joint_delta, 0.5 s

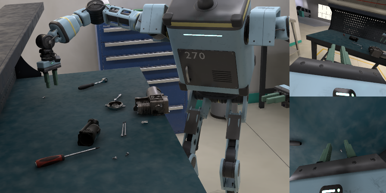R joints 54 105 -51 80 -67 69 -105, 319 -708 84, 4 6 -100, 99 -16 3, 40. L joints 30 100 -50 127 -118 -43 2, 410 313 140, 71 -70 0, -70 -71 -1, 18. Torso joints 392. Base. Camera 1889 497 697, -85 -39 -34, -40 92 -5

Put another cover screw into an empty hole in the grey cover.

R485401589281415609312500 L500500500499500499500500 B500500500
